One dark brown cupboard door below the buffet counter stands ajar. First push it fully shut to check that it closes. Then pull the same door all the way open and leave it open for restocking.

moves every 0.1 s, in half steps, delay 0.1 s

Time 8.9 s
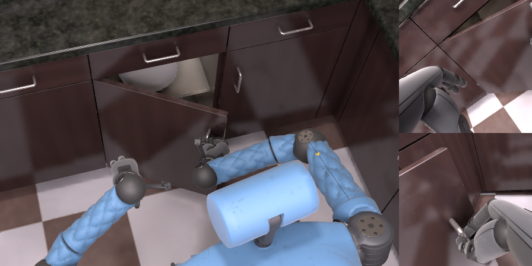C559 R528929496456560567590524537000t515544622i524550624m506562624r487553619e594865458 L476894443500600500528500404095t517513622i529394623m506393625r482393621e431884375

R505496497t500499500i500500501m500499500r500500499 L504498501t500490502i499511501m500511500r501511500
R506496493t500499500i500501500m500501500r500501500 L510504507504496495500t500489501i499511501m500512500r501512500
R507498491t500499500i500501500r500502500 L520510512509494490500t500488500i499512500m500512500r501512500
R507498490t501500500i500502500m500502500r500503500 L531520517513490485500t500489500i499512500m500512500r501512500
R511496484t500499499i500503500m500503500r500504500 L540528520514486479500t500488500i499511500m500512500r501512500
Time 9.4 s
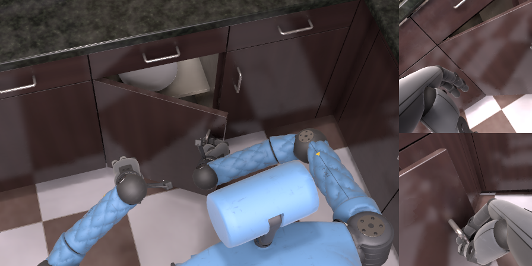C559 R528929495456560567590524537002t515539623i524552625m506563624r487554619e594865458 L478896445505600504531502405072t517498624i528410625m506409625r483409621e433888374

R513496475t501491500i501513501m500509500r499510501 L547534526517484476500t500486500i499511500m500512500r501512500
R518496468500498500500t502484499i502520500m500514500r499512502 L550538529520484474500t500488500i499512500m500512500r501512500
R523494463496490499500t502479500i502522498m500517500r499515502 L553540532520484474500t500490500i500505500m500505500r500505500
R528492460493482496500t501481501i502519499m500518501r499516502 L555540534520484474500t500498500i500505500m500505500r500505500
R539486457490476493500t500484501i501515500m500516501r498519501e547468518 L554538536520482474500t500498500m500503500
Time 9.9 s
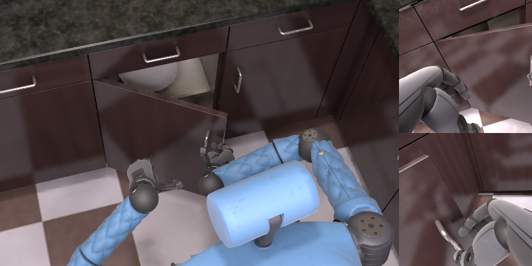C559 R532929487453562563588524542042t517519623i526575624m506581624r485571621e600864460 L492907454527594522546508412039t517481624i526425625m506424625r485425621e444901370

R551478458488470490500m500509500e552444521 L554538538520482474500t500498500i500504500m500502500
R563472468488470490500m500502499e567436521 L554538538520484474500t501486497i499509498m500504499
R571472478488470490500m500498500 L553538540520484474500t500498500i500501500m500501500
R574470490488470490500m500496500 L550536543520482473500t499502500i500497500e565536489
R576468497488472490500m500496500e612456494 L550534543520482473500t499506501e567530492
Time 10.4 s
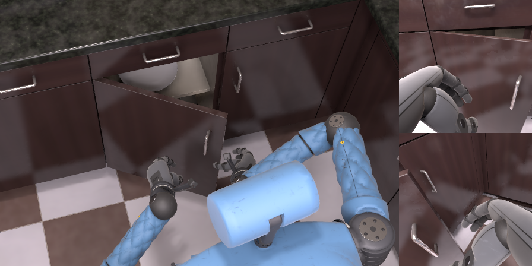C559 R546924478445571544577522560065t516507624i527586625m506591625r484587621e615852464 L506917465542581541560509421025t518473622i525432624m506429624r485427621e458911366

R569474505488474492500m500497500 L548532545520484474500i500498500
R557480510491478493500m500498500 L545530548520484474500
R540484511493484494500 L540528549520482474500e573520508
R527490508495490496500 L538524550520482474500e557510518
R513494504 L534518549519484476500e554504524
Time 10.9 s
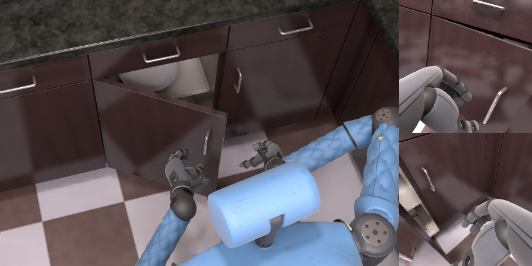C559 R563919479442578525564524573063t516507624i527586625m506587625r484587621e640841461 L519925479551559562574506433034t517479623i526428625m506428625r485427621e477918365

L529512546517486478500e549500526
L523508542511490484500e531496536
L520504541507494491500e524492540
L513500535
L507496525
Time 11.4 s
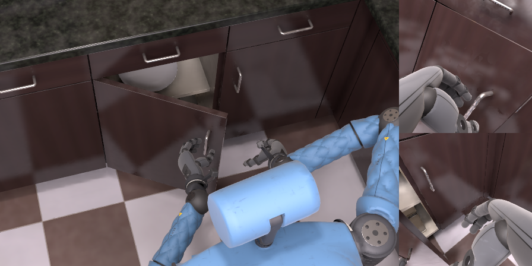C559 R564918480442579523562524574063t516507624i527586625m506587625r484587621e643840460 L528929493553542574581500442034t517479623i526428625m506428625r485427621e489918374

L503496511
L501496502
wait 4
L499496498
R498498499 L497496497
hold
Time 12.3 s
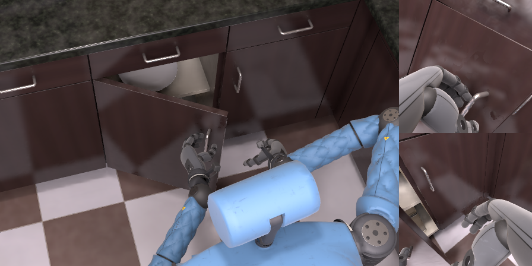C559 R564918480442578523562524574063t516507624i527586625m506587625r484587621e643840460 L529929495552542574582500442034t517479623i526428625m506428625r485427621e490917376

L499496498
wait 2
Lt500495500i500504500m500505500r500505500
L502496501
L504496501t500495500i500504500m500505500r500505500
L503496503t500496500i500504500m500505500r500505500
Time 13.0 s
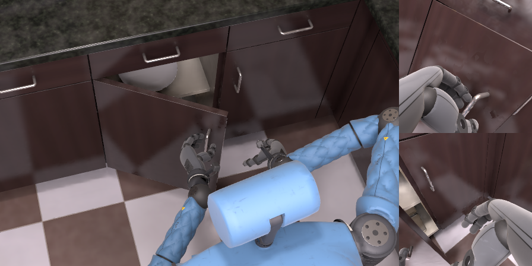C559 R564918480442578523562524574063t516507624i527586625m506587625r484587621e642840460 L528929495552542574582500442027t517475623i526431625m506432625r485431621e490917376

L503498503t500496500i500504500m500505500r500505500
L503498503i500504500m500505500r500505500
L503496503t500496500i500505500m500505500r500505500
Lt500496500i500505500m500505500r500505500
L502496501t500496500i500505500m500505500r500506500
